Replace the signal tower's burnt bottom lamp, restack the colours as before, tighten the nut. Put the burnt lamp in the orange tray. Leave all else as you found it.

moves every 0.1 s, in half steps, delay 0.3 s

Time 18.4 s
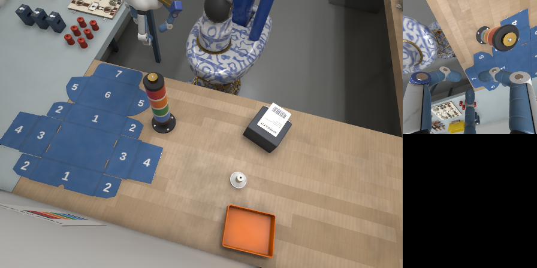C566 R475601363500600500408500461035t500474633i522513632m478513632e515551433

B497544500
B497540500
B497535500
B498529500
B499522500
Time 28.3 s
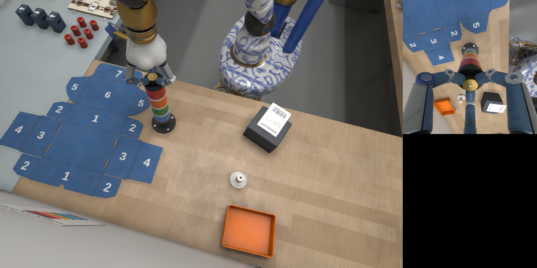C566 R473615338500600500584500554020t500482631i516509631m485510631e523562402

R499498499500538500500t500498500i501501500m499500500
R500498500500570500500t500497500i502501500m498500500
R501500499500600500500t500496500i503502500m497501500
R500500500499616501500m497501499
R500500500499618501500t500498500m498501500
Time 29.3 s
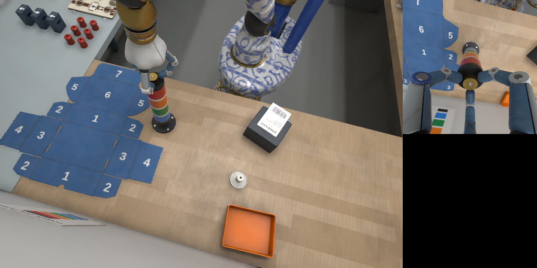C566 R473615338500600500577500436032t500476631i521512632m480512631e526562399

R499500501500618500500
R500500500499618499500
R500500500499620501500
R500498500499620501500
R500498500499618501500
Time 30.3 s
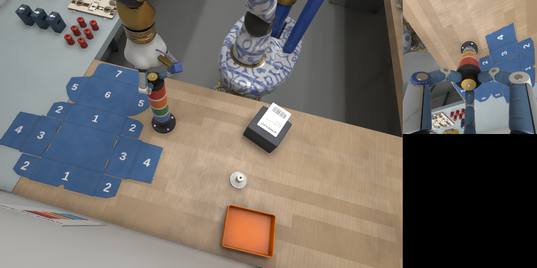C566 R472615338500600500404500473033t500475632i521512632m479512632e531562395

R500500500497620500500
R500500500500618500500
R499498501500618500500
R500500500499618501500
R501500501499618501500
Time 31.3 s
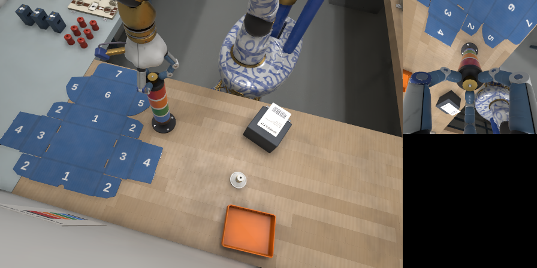C566 R473615338500600500532500595033t500475632i521512632m479512632e536562390

hold
R500500500500498500500t500503500i498499500m502499500
R500500500500496500500t500506500i496498500m504498500
R500500500500492500500
R500500500500488500500t500504500i496498500m504498500
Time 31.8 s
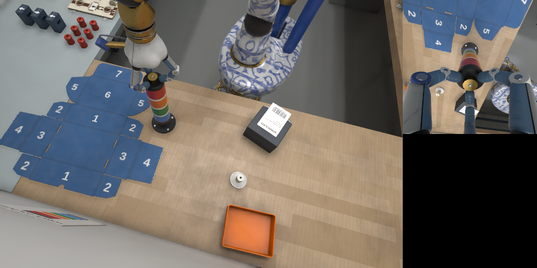C566 R473615338500600500551500586033t500475632i521512632m479512632e536563389

R499500501500476500500t500503500i496497500m504498500
R499500501500456500500t500503500m499500500
R500500500500426500500t500500499i499499499m502499499
R500500500501400499500t500502498i496497497m506498497
R500500500501386499500t500504496i493495494m510496494
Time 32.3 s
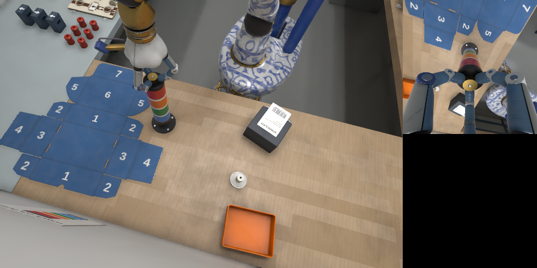C566 R473615338500600500538500593022t500482633i516510633m482510633e536563389

R500500500500382500500t500505496m510496494
R500498500500384500500t500505497
R500498500500384500500
R499498499501384499500i493496496m508496495
R499498499501382499500
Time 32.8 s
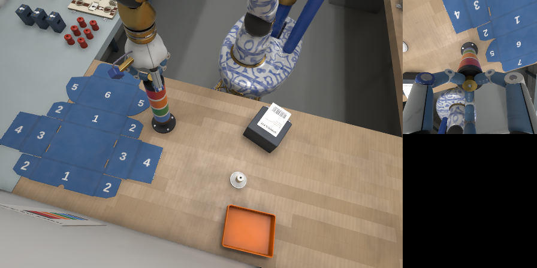C566 R473615338500600500447500585020t500482631i515509631m484509632e534562391

R499498499500382500500
R499498501500384500500
R499498501503384500500
R499498499503384500500
R499498499501384499500
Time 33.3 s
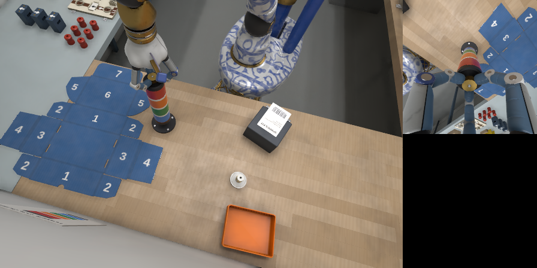C566 R473615338500600500400500494020t500482632i515509631m483508632e532562394

R497498500501384499500
R497500500501384499500
R499500499501384499500e485500513
R499500499501382499500
R497500500501382499500
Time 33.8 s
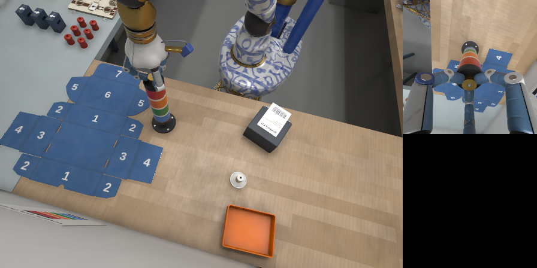C566 R473615338500600500457500410020t500481632i515508631m484508631e530562396

R499500499501384499500
R499500499500384500500
R499500499500384500500
R499498499503384500500
R497500497503384500500
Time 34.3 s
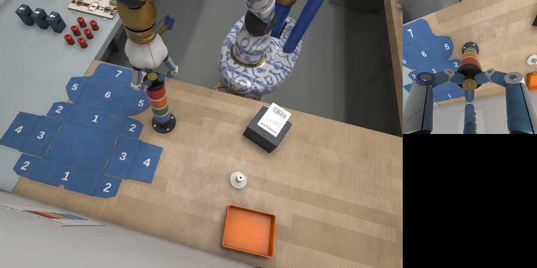C566 R473615338500600500558500419020t500481632i516508632m484508631e526561399

R499500499501382499500
R499500499501382499500
R500500497501392499500
R500500497500432500500
R499500499500474500500
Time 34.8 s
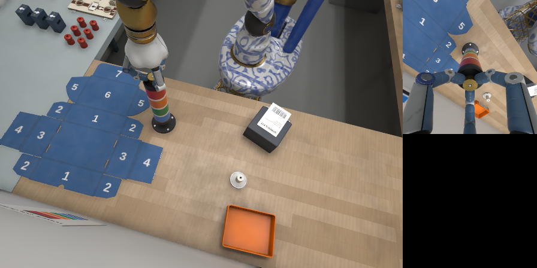C566 R473615338500600500599500512020t500482631i516509632m484509631e524562401

hold
hold
R500500497t500503498i494496496m505496497
R500500497500506500500t500501499i498499499m502499499
R500500497500520500500t500499500i501500500m499500500
R500500497500538500500t500499500i501501500m499500500
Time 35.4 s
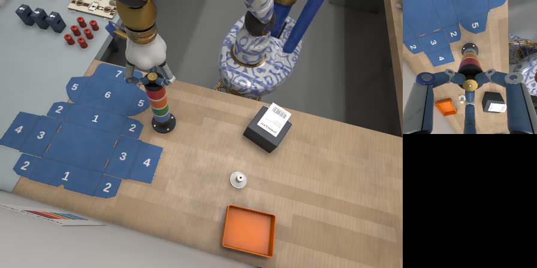C566 R473615338500600500586500551020t500482631i516509632m484509631e523562402

R499500499499572499500t500498500i501501500m498500500
R500500500497602500500t500497500i501501500m498501500
R500500500499616501500t500496500i502502500m497502500
R501500499499618501500i502502499
R500500500499618501500
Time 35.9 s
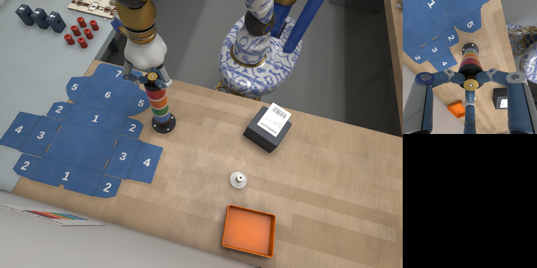C566 R472615338500600500597500524025t500481632i519510632m482510632e523562401

R501498501499618501500t500499500
R501498501499618499500t500498500i501500500m499500500
R500500500499618499500t500498501i500500501
R499500501499618501500i500500501
R500500500499618501500
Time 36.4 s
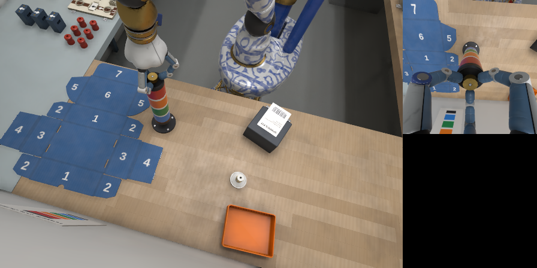C566 R473615338499600500568500427031t500477632i521512632m480512632e527561399

R500500500499616501500
R499500501500618500500
R500498500497618500500
R500498500497618500500
R500500500499618501500
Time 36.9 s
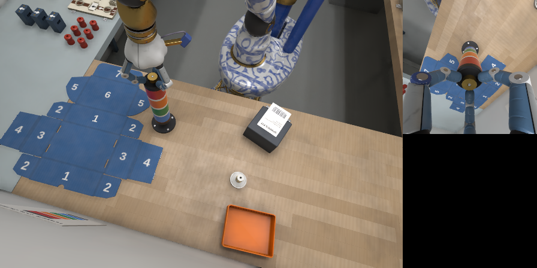C566 R473615338500600500468500405033t500475632i521512633m479512632e529561397

R500500500500618500500
R500500500499618501500
R499500501499618501500
R500500500499618501500
R500500500497616500500
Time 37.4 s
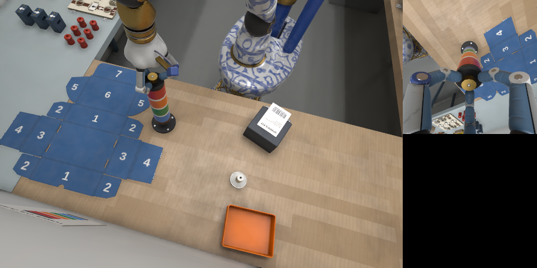C566 R473615338500600500401500485033t500475632i521512633m479512632e531561394

R501498501499616501500
R501498501499618501500
R500500500499618501500
R499500501500618500500
R500498500499618499500
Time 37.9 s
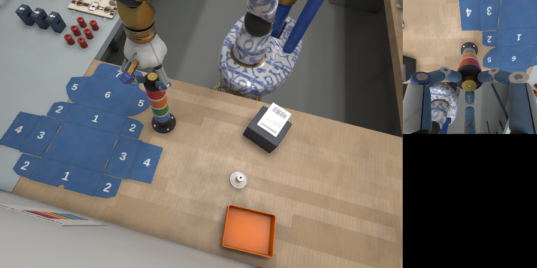C566 R472615338500600500440500580033t500475632i521512633m479512632e533562392

R500500500499610501500
R500500500499570501500
R500500500500526500500
hold
hold
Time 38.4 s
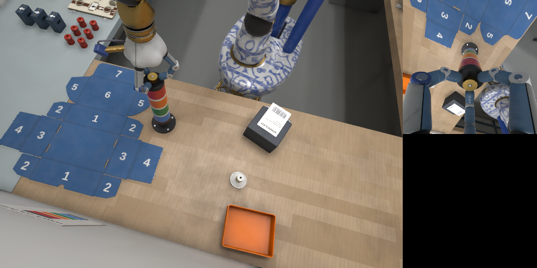C566 R472615338500600500540500592033t500475632i521512633m479512632e536562389

R503500500500498500500t500503500i498499500m502499500
R501500499500496500500t500505500i496497500m504498500
R500500500500492500500t500505500i496497500
R500500500500488500500t500504500i496497500m504498500
R501500501500476500500t500503500i495498500m504498500
